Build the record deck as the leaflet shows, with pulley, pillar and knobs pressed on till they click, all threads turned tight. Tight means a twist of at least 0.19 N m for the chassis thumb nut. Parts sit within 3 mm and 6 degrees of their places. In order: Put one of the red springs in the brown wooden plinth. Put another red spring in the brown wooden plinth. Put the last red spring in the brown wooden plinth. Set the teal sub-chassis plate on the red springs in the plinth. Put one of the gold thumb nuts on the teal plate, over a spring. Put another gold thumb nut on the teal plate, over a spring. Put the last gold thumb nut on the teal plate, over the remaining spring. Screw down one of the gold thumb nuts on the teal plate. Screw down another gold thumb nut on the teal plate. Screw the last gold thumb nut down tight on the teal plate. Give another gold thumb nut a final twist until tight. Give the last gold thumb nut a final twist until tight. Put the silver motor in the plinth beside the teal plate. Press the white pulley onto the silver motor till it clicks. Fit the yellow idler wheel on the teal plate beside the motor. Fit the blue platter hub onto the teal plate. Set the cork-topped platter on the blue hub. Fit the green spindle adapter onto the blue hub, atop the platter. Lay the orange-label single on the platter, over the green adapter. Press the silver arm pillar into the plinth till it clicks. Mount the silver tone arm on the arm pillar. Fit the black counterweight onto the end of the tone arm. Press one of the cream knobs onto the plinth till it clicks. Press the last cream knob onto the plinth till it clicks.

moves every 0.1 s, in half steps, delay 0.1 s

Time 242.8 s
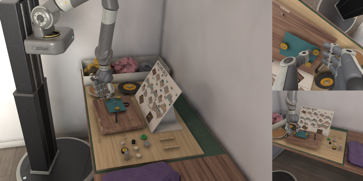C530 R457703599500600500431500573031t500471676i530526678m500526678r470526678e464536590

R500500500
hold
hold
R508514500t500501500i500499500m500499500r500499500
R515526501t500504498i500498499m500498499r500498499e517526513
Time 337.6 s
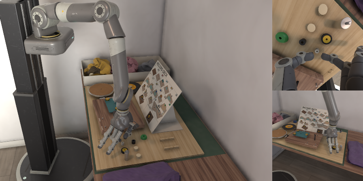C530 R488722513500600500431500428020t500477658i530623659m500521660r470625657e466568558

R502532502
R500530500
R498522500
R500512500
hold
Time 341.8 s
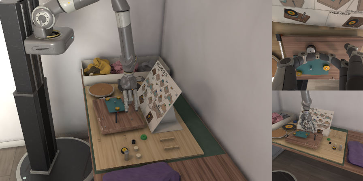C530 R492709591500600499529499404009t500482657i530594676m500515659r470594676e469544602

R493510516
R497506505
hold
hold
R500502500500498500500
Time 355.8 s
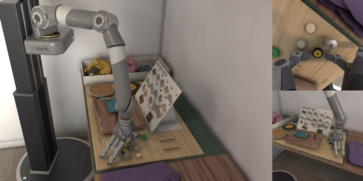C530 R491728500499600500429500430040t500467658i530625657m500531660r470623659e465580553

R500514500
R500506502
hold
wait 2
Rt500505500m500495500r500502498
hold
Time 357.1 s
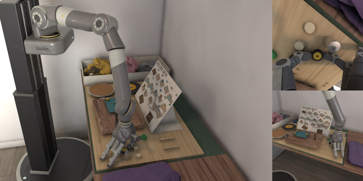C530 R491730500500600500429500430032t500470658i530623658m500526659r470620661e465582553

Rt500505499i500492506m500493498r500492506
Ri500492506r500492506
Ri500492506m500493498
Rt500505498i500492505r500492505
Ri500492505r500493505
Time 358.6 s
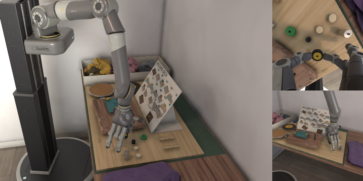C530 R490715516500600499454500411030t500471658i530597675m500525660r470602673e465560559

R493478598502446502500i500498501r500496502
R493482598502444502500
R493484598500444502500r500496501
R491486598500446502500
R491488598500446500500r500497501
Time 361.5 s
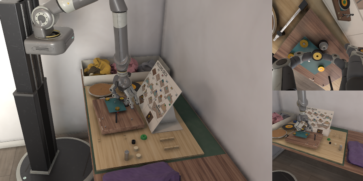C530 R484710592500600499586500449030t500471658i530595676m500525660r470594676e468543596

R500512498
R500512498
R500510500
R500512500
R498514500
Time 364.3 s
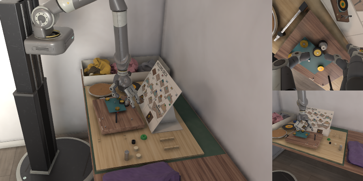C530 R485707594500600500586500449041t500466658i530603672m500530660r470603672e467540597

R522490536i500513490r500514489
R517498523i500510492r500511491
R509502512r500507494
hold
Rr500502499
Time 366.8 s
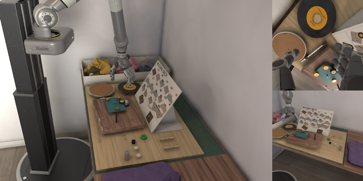C530 R482698644502600499586498449109t500428676i530560678m500561678r470563678e454534640

R541498620t500509500i500487500m500488500r500488500
R565502611500500498500t500510500i500487500m500488500r500488500
R585504598t500511500i500489500m500488500r500488500
R600508581t500511500i500495500m500495500r500489500
R612510563t500511500i500496500m500495500r500495500
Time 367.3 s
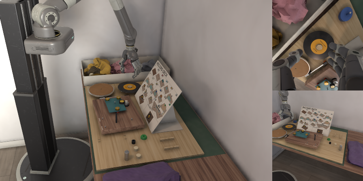C530 R501699672502600498586497449080t500441676i530543678m500544678r470545678e449546660

R619514548501500496500t500511500r500496500
R621516537t500512500
R608520526t500501500r500497500
R596522516t500503500i500497500m500496500r500496500
R577524508i500500501m500499500r500499500
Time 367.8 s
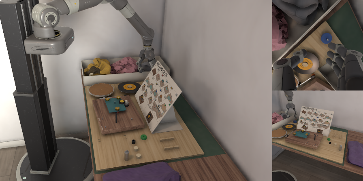C530 R531704682503600498586496449067t500451676i530541678m500542678r470541678e458570660

R558524504t500504500i500499500m500499500r500499500
R535522501i500501500m500501500r500502500
R516516499t500502500i500499500m500500499r500500499
R506508499t500502500i500501500m500501500r500501500
R502504502500500498500t500502500
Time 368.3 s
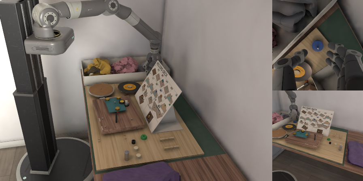C530 R539708683503600498586496449063t500454676i530541678m500541678r470541678e461582657

hold
R500500500
hold
hold
hold
R500514500500498500500
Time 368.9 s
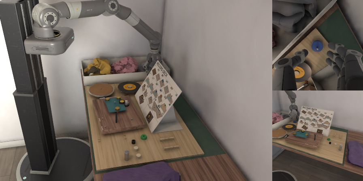C530 R540709683504600498586495449062t500456676i530541678m500542678r470541678e461583657

R500530498
R500544498
R502546500
R500546500
R500538500
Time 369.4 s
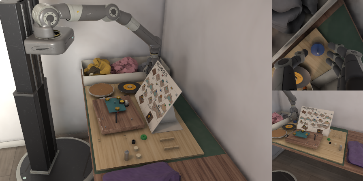C530 R540718683504600498586496449062t500456676i530541678m500542678r470541678e462591656

R500528498
R502516500
hold
R500500500
hold
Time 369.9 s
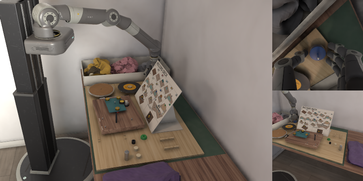C530 R540724683504600498586495449062t500456676i530541678m500542678r470541678e462598654

R500500500
hold
R500500500500500502500t500505500i500496500m500496500r500496500
Ri500495500m500495500r500495500
Rt500505500i500495500m500495500r500495500
Rt500505500i500495500m500495500r500495500
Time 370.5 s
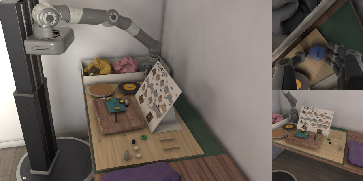C530 R540724683503600498586496449057t500459676i530539678m500539678r470539678e462599654

Rt500506500i500495500m500495500r500495500
Rt500506500i500495500m500495500r500494500
Rt500500499i500495500m500500499r500494500
Ri500495500r500494500
Ri500495500r500494500
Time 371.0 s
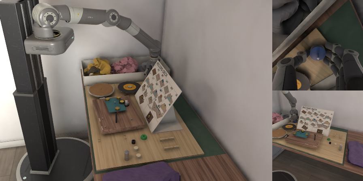C530 R540724683503600498586496449050t500463676i530532678m500536678r470531678e462599654

Ri500495500r500494500
Ri500495500m500501500r500494500
Ri500495500r500494500
Ri500495500r500494500
Ri500495500r500494500
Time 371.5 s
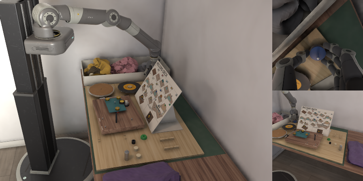C530 R540724683503600498586496449053t500461675i530524678m500538678r470522678e462599654

Ri500495500r500494500
Ri500495500r500500499
Rt500502500i500499499r500498499
Rt500509499i500497499m500497500r500496498
Rt500515497i500495498m500493499r500492498
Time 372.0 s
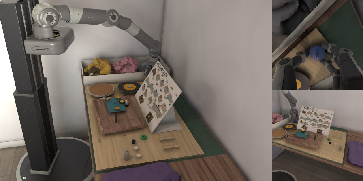C530 R540724683503600498586496449053t500461676i530520678m500538678r470518678e462599654

Rt500516496i500493497m500493499r500492497
Rt500513497i500492497r500492498
Rt500510498i500493498r500493498
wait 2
Rr500494498
hold
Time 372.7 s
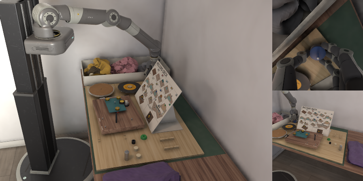C530 R540724683503600498586496449049t500464676i530520678m500536678r470517678e462599654

R500496498
R500480498
R496462499
R478452493500504498500t500511497
R455454481500510500500t500512497i500493498r500493498
R434460471500514500500t500514497i500492498m500494499
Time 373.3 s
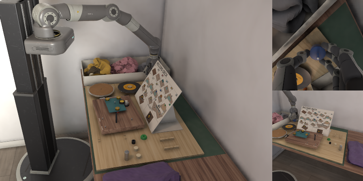C530 R538717682504600498585496448049t500464676i530519678m500536678r470517678e461588656

R422466464498516500500t500515496i500491497m500493499r500492497
R415472457498520502500
R407474449500522502500
R400476436498526502500
R399476424498528502500
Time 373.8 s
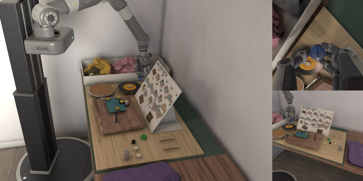C530 R514708670504600498574496433048t500464675i530519678m500535678r470516678e454556659

R402480417498528502500
R408482408498528502500
R417484400498530502500
R426486395500530502500
R435488389500530502500
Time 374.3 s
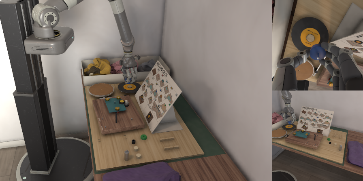C530 R489702646503600497553496415048t500464675i530519678m500535678r470516678e454539646

R444490383498530502500
R451492380498528500500
R461496378500528500500
R472498379500526502500
R482500389500524502500
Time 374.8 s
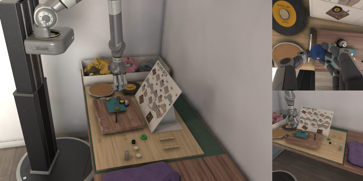C530 R476700616503600496530495405048t500464675i530519678m500535678r470516678e461533621

R487502405498520502500
R491506422498516500500
R495508440500512500500
R498510462
R500510480500504500500
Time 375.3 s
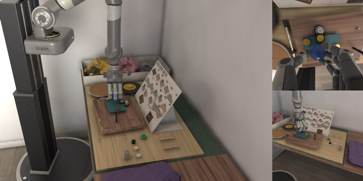C530 R473702591501600496512496401048t500464675i530519678m500535678r470516678e464534596

R499506494498502500500
hold
hold
hold
hold
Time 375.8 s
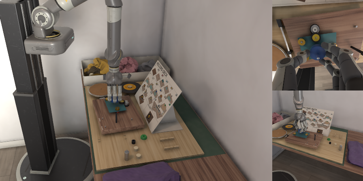C530 R473703589501600495511495401048t500464675i530519678m500535678r470516678e464535596

Rr500493498
hold
hold
R502500498
R502504500502502500500
R502506500
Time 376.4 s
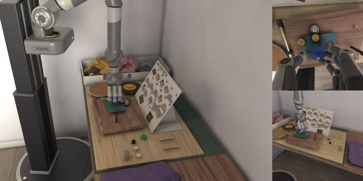C530 R473703589501600496511496401048t500464675i530519678m500535678r470517678e464535595

R502508500
R502510500
R500512500
R500510500
R498510500
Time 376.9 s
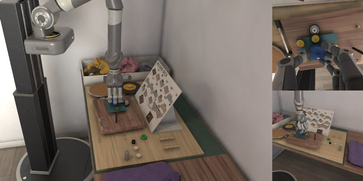C530 R473706589501600496510496401048t500464675i530519678m500535678r470517678e465538593

R498510500
R500510500
R500510500
R500506500
hold
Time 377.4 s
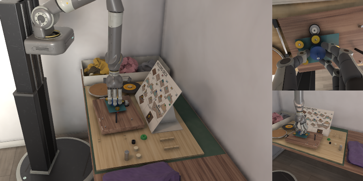C530 R473708589501600496510496401048t500464675i530519678m500535678r470517678e467541592

hold
Rt500511498i500494498m500495499r500495499
Rt500503500i500498500m500498500r500499500
Rt500499500i500501500m500501500r500501500
Rt500498500i500502500m500502500r500502500
R500502500t500497500i500504500m500504500r500504500
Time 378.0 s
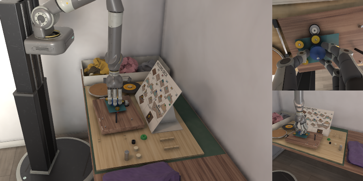C530 R473708589501600496510496401051t500462676i530520678m500536678r470518679e467540592

Rt500496500i500506500m500505500r500506500
Rt500488500i500522499m500510500r500522499
Rt500491500m500506500r500523499
Rt500496500i500514500m500502500r500517500
Rt500502500m500497500r500507500
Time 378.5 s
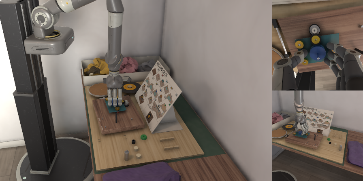C530 R473709589501600496510496401068t500453676i530541678m500545678r470540678e467541592

hold
hold
R500494500
R500478500
R500458500
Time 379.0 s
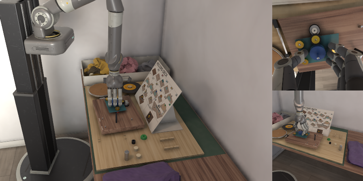C530 R473707589501600496510496401063t500455676i530542678m500542678r470542678e466539593

R498442500
R497436505500502500500
R488446521500508500500
R480460541500514500500
R474480559498520500500
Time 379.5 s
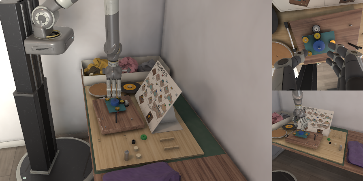C530 R471693592501600496506496400063t500456676i530542678m500542678r470542678e459527599

R469498566498524502500
R474516557500522502500
R482524541500516500500
R490522521
R496516509500502500500
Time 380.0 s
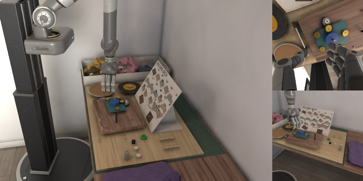C530 R465695606500600495488495401063t500456676i530542678m500542678r470542678e458526610

R498510502
hold
hold
hold
Rt500499500m500501500r500501500
Rt500487502i500513501m500513501r500514501
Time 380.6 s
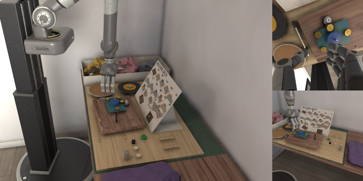C530 R465696607500600495488495401063t500456676i530542678m500542678r470542678e460529610

Rt500460499i500536499m500536499r500537499
Rt500438488i500560490m500559490r500560490
Rt500438479i500555486m500558484r500557484
Rt500457480i500539484m500540484r500539484
Rt500477485i500523487m500523487r500522487
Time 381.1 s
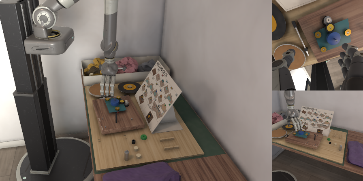C530 R465696607500600495488495401152t500404670i530596673m500596672r470596672e460529610

Rm500511493r500511493
Rt500494496m500505497
Rt500497498
R499502504500502500500t500504504i500494503m500494503r500493503
R490508521500508500500t500508507i500488508m500488508r500488508
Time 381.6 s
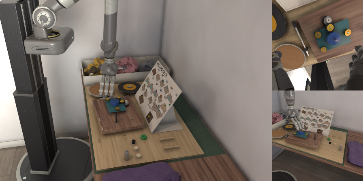C530 R465696607500600495488495401152t500380656i530618660m500618660r470618660e460529610

R482516539500514500500t500506505r500492504
R471526564498522500500t500506505i500496503m500496503r500495504
R461536584498530500500i500498501m500498501r500499501
R454542598498534500500t500504502i500497501m500498501r500498501
R454542600500536500500t500504503i500498501m500498501r500498502e515550558
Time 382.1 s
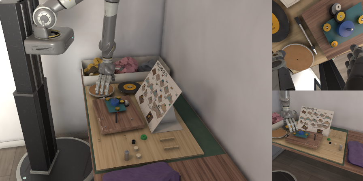C530 R457703623499600494468494406152t500389663i530607667m500607667r470608667e464537620

R457538591500534500500i500497502m500497502r500497502e510548557
R462532580500528500500t500508505i500496503m500495503r500495503e506542548
R471526564500522500500t500513507i500492504m500492504r500492504e504534536
R480520549500518500500t500501501i500501500m500500501r500499501e502526528
R484512532500512502500t500495498i500504498m500504498r500503498e501518516
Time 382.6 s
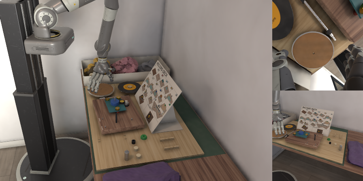C530 R448712644497600494444493417152t500396668i530602670m500602670r470603670e465547632

R492506518e502510508
R495504507502502500500r500503498e502506502
Re502502498
R500500500500500500500
hold
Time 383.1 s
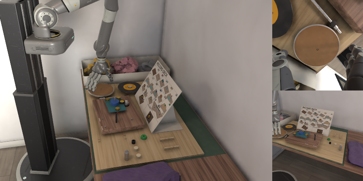C530 R445714649496600494439493421152t500392666i530606669m500606668r470605668e465550635

hold
hold
R502508500
R502516500
R500518500
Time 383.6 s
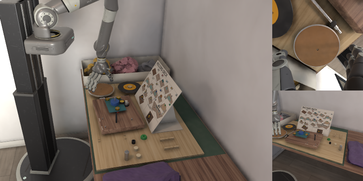C530 R445715649496600494439493421152t500392666i530606669m500606668r470606668e465550636

R500518502
R500526500
R500534500
R500530500
R500518500
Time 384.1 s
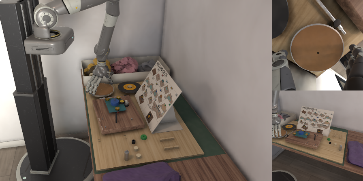C530 R445722649496600494439493421152t500392666i530606669m500606668r470606668e468558635

hold
hold
R500500498
hold
Rt500507504i500495503m500495503r500497502
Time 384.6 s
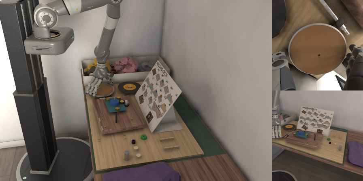C530 R445724649496600494439493421152t500392666i530606669m500606668r470606668e469560635

Rt500515509i500488508m500487508r500489507
Ri500488508
Rt500511507i500489507m500497503r500490507
Rt500497498i500499500m500502498r500496503
Rt500513506i500492503m500491504r500497501
